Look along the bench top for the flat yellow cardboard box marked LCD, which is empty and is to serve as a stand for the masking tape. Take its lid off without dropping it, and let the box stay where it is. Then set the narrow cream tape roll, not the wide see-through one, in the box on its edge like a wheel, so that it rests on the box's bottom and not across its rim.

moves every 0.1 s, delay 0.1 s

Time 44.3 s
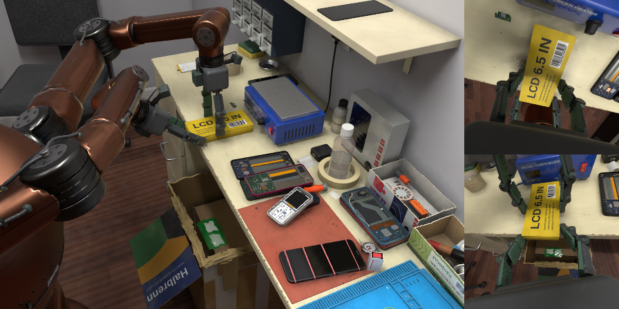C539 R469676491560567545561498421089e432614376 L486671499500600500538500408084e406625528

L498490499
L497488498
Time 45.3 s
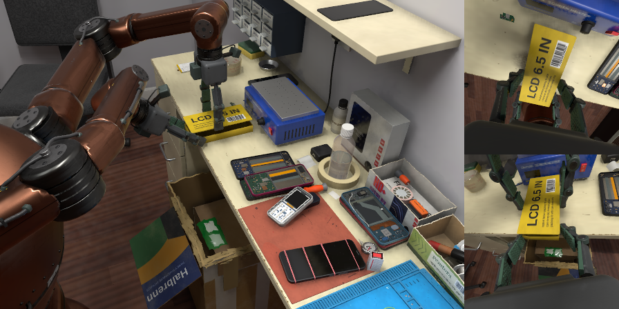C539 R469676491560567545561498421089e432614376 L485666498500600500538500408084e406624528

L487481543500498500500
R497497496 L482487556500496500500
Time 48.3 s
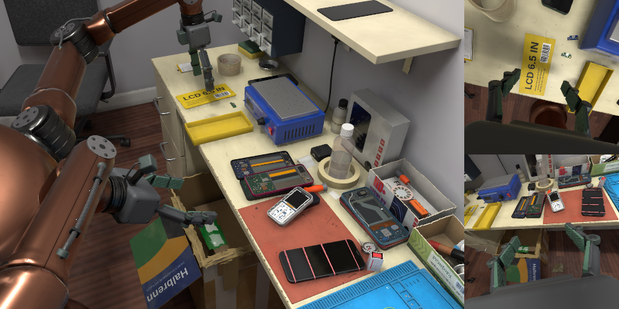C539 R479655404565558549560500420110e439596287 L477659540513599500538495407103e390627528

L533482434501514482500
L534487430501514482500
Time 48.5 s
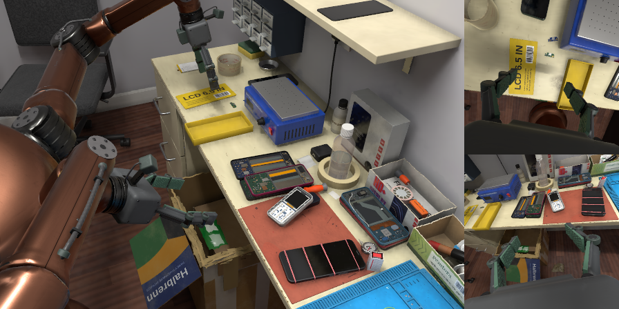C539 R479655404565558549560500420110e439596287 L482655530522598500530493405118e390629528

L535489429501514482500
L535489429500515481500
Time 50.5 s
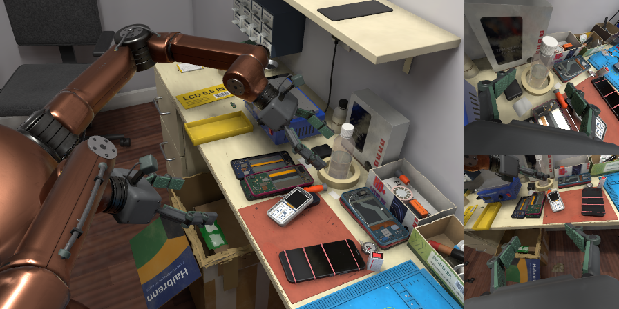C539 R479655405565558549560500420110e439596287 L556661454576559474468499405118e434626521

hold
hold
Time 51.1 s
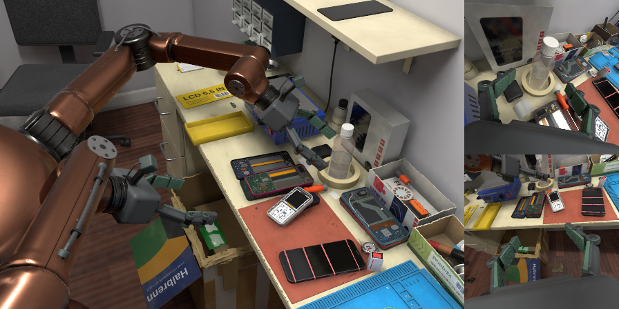C539 R479655404565558549560500420110e439596287 L556662454577559474467500405118e434626521

L526522493
L525525494
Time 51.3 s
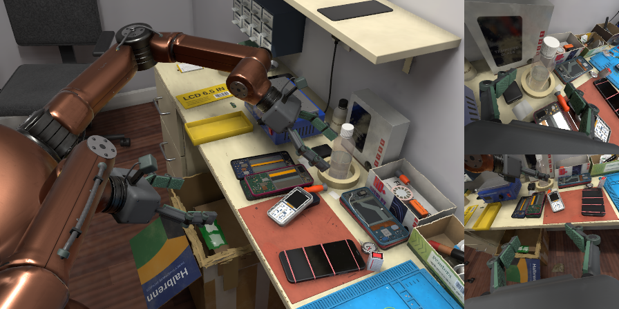C539 R479655405565558549560500420110e439596287 L559663454576559473467500405113e436625520

L519524495
L513523497
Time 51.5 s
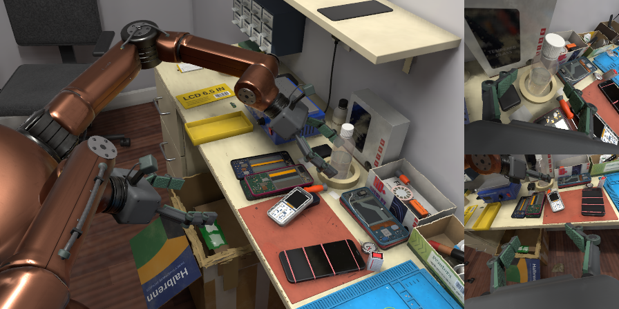C539 R479655404565558549560500420110e439596287 L564668453576559473467500405112e441621516

L507518498
L503512499
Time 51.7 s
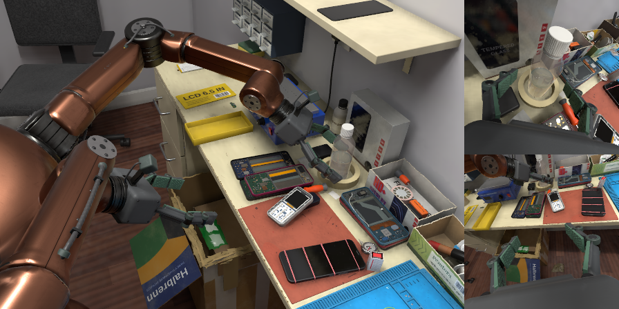C539 R479655405565558549560500420110e439596287 L566671452576559473467500405112e442620516

hold
hold
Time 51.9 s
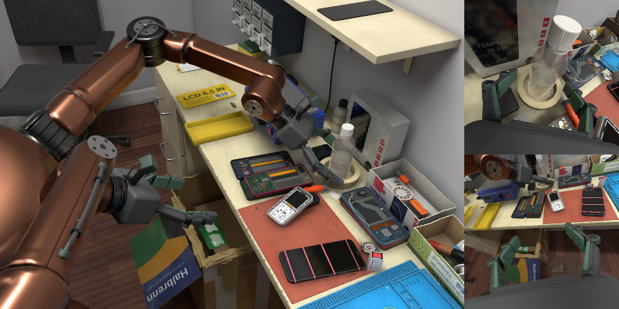C539 R479655405565558549560500420110e439596287 L567674452576559473467500405112e443619515

hold
L499500500500500499480
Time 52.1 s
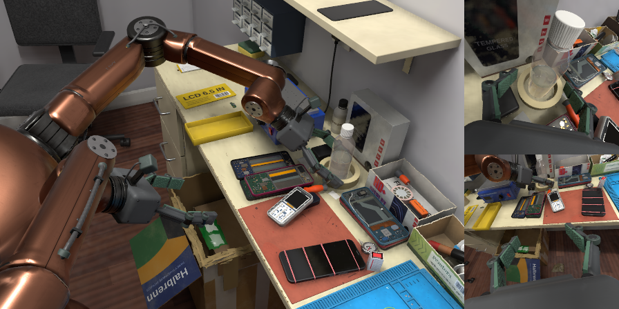C539 R479655405565558549560500420110e439596287 L567674452577559474468500405112e444619515

hold
hold
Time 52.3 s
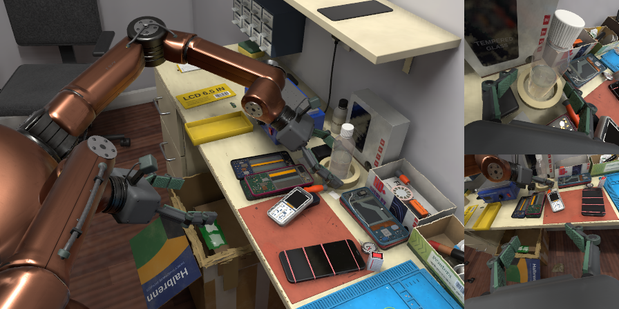C539 R479655404565558549560500420110e439596287 L567674452577558474467500405111e444619515

hold
hold
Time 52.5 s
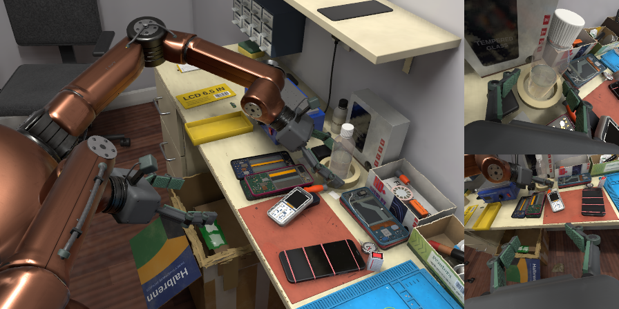C539 R479655404565558549560500420110e439596287 L567674452577558473467500405102e443619515

hold
L500498499
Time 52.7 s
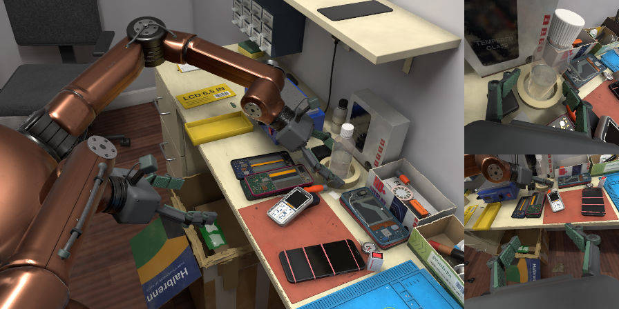C539 R479655404565558549560500420110e439596287 L567674452577558473467500405101e443619515

L500494500
L499486500
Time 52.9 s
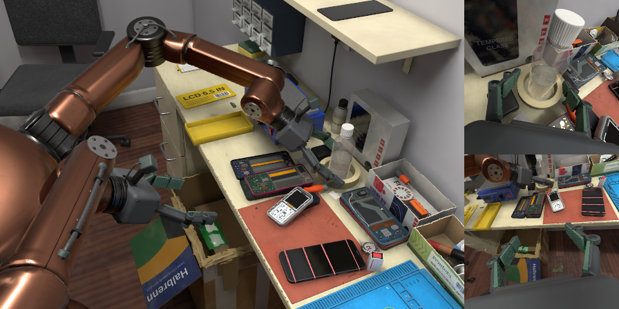C539 R479655404565558549560500420110e439596287 L567674452577558473468500405101e443620515

L499474501
L498467501
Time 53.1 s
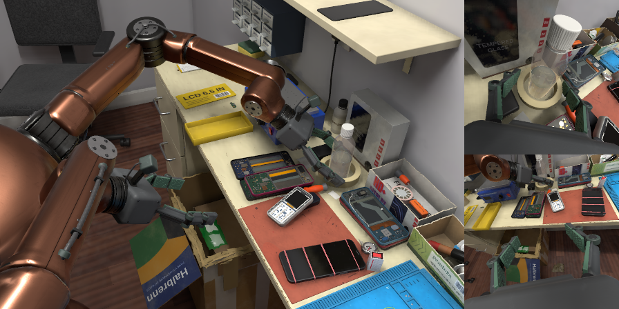C539 R479655404565558549560500420110e439596287 L567672452577558474468500405101e443620515

L499472501
L499483501
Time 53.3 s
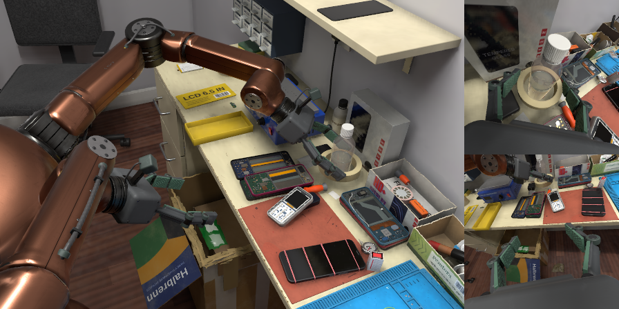C539 R479655405565558549560500420110e439596287 L566667452577558473468500405101e442620516

hold
hold
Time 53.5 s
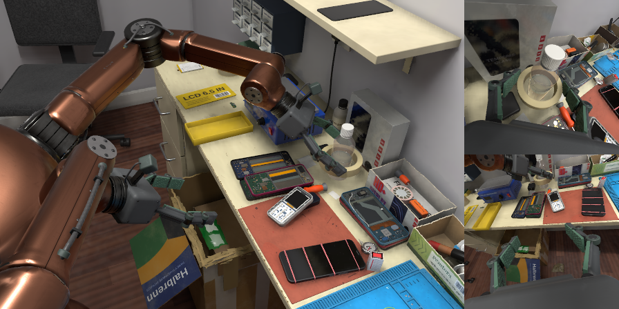C539 R479655404565558549560500420110e439596287 L566664452577558473467500405101e442621516

hold
hold
L499477500
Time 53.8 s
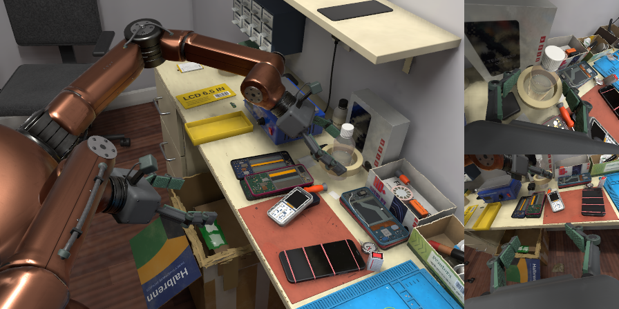C539 R479655404565558549560500420110e439596287 L566664452577558473468500405101e442621516

L499455500
L499435499499500498500
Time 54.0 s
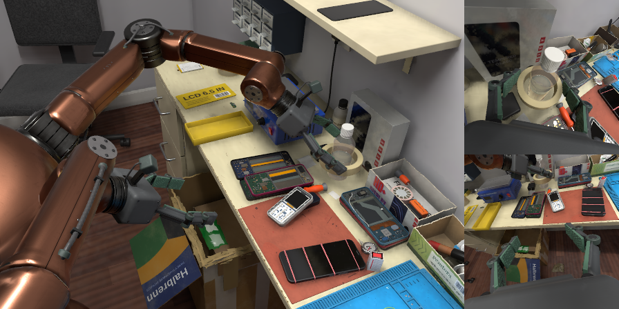C539 R479655405565558549560500420110e439596287 L566662453577558473468500405101e442621516

L497430499499500495500e498500501
L495436499498500493500e496500502
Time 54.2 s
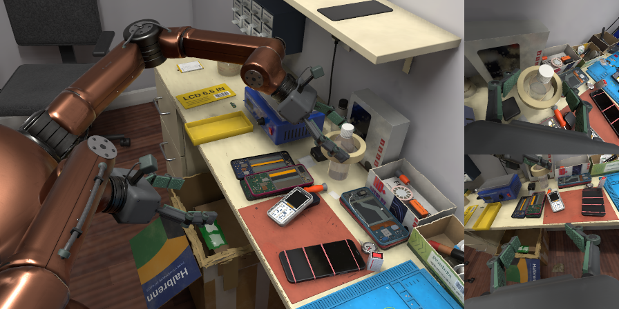C539 R479655405565558549560500420110e439596287 L566651452577557473467500405101e442621516

L489444499498500493500
L475459495499500497500
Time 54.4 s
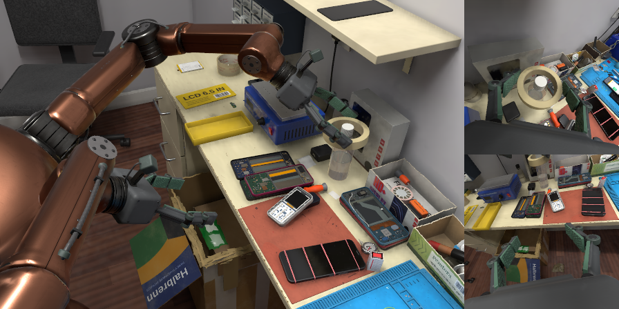C539 R479655405565558549560500420110e439596287 L565641452580554473467500405101e441621517

L460472493500499501500
L452485497496495506500
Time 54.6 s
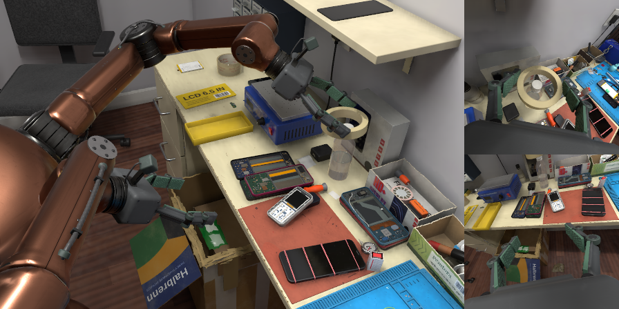C539 R479655405565558549560500420110e439596287 L562635452581552472467500405101e440622517

L450493505491490509500
L454499512487487512500
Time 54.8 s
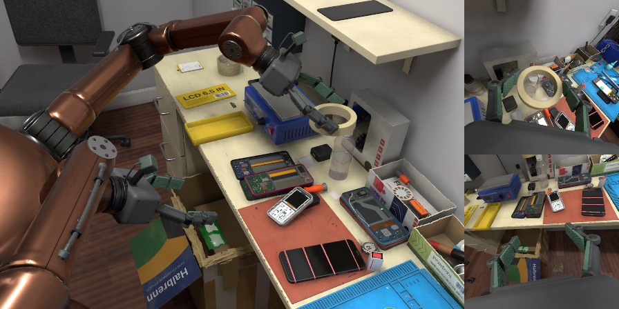C539 R479655404565558549560500420110e439596287 L554632451580554473470498405101e438624519

L457502515485485513500
L462504516484484513500
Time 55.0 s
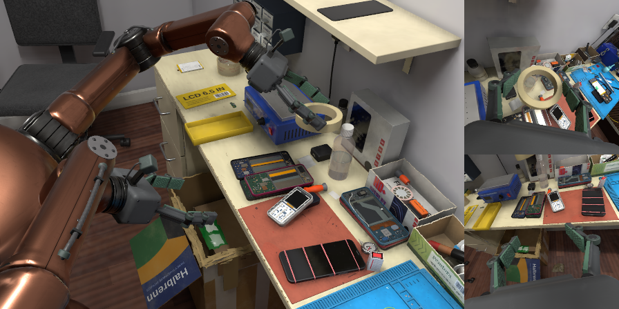C539 R479655405565558549560500420110e439596287 L547632453578557475477489403101e434628521

L465506517484484513500e483513508
L468507518484484513500e483510507
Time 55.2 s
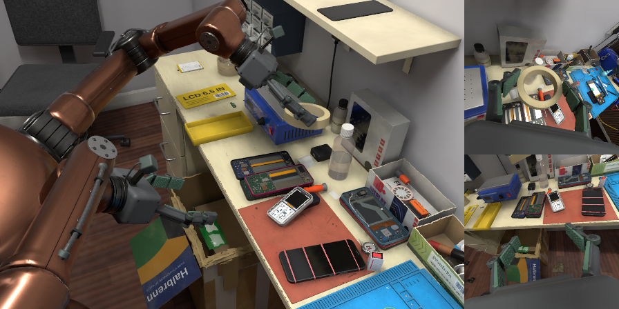C539 R479655404565558549560500420110e439596287 L541633455577560476487479403101e432630522

L470509519484484513500
L472508518484484513500
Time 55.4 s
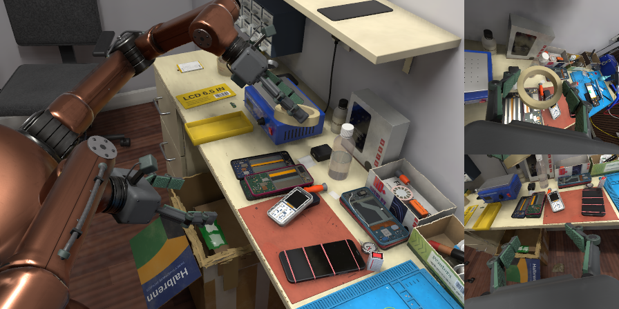C539 R479655405565558549560500420110e440596287 L535634459574564478499468405101e428633524

L473509519484484513500
L474508519484484512500
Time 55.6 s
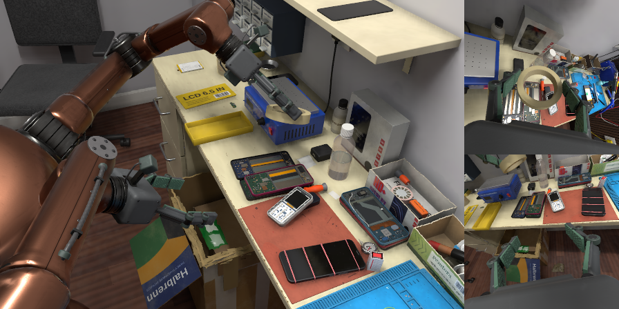C539 R479655404565558549560500420110e440596287 L531636461572566478507462408101e426634524

L474508519484484512500
L474508520484484512500
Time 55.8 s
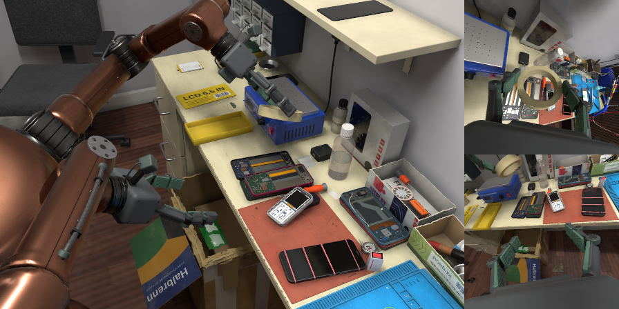C539 R479655405565558549560500420110e440596287 L527637464570568478518454413101e424636525

L474508521484484513500
L475509522484484513500
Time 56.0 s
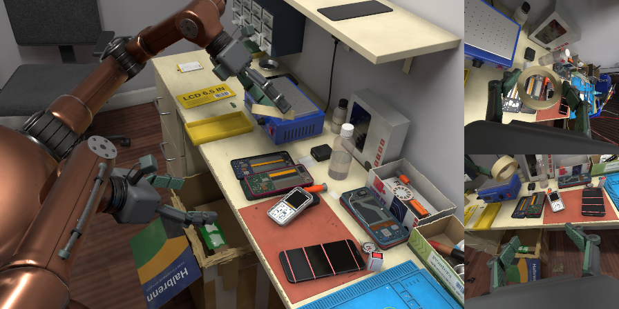C539 R479655404565558549560500420110e440596287 L523638467567571478528448419101e422638526

L476509522484484513500
L476508522484484512500
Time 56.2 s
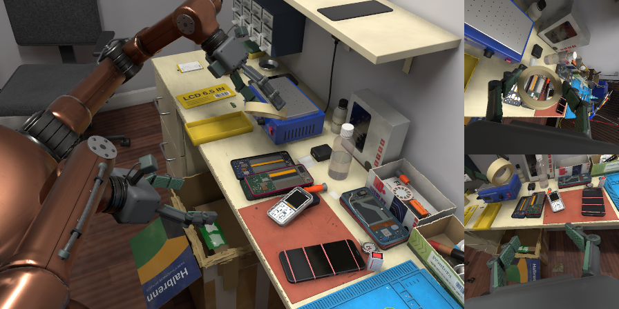C539 R479655405565558549560500420110e440596287 L519640471564573477539444427101e419640526

L476508523484484512500
L476508523484484512500e480508503
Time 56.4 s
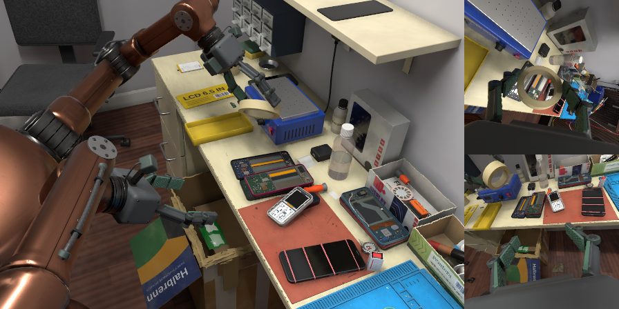C539 R479655404565558549560500420110e440596287 L516641474561575476549440436101e417642527

L477508524484484512500
L477508524484484513500
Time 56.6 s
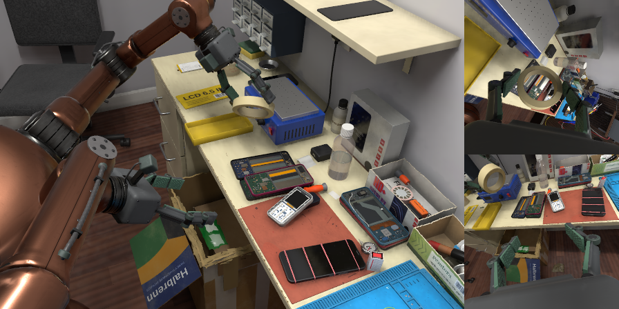C539 R479655405565558549560500420110e440596287 L512643478559577475558439446101e413644527

L477507524484484513500
L478507524484484512500
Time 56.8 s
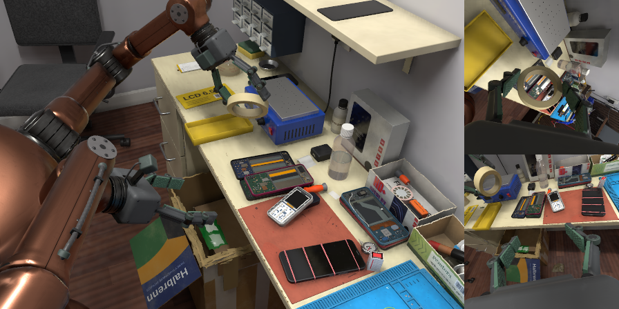C539 R479655404565558549560500420110e439596287 L508644482556579473566438457101e410645528

L478507524484484512500
L478507524484484512500
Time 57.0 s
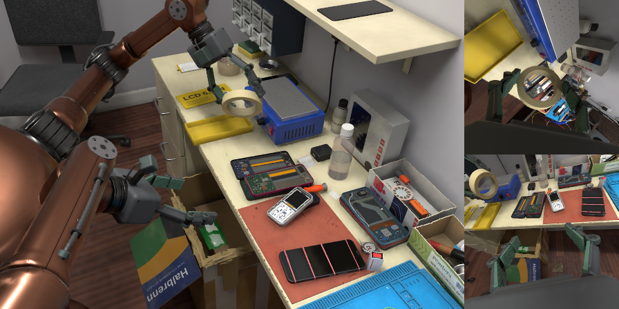C539 R479655404565558549560500420110e439596287 L505645486553580471574440469101e407647528

L478507524484484512500
L479507524485485512500
